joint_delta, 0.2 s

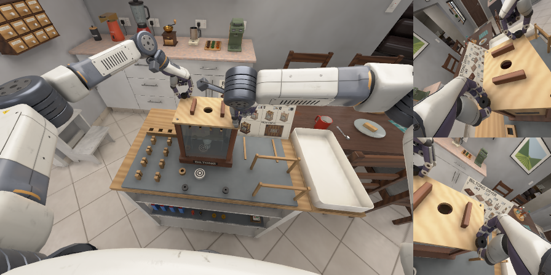R joints 101 24 -99 110 62 -92 105, 538 -51 310, 1 0 -100, 95 -32 1, 18, tips 7 31 123, 24 61 125, 6 66 126, -10 38 61, -22 41 51. L joints 89 36 -84 65 110 -65 -41, 677 169 311, 0 0 -100, -41 91 0, 18, tips 19 -32 124, 25 -68 126, 5 -62 125, -10 -33 67, -22 -42 51. Torso joints 864. Base. Head 6 50. Camera 128 9 692, 64 7 -76, 11 -99 0

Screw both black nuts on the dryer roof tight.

R501503501501504497500485t511522493i497490497m499489496r500500500l500500500 L493447526389561388295485t495482493i498513496m500509496r500500500l500500501 B500500500
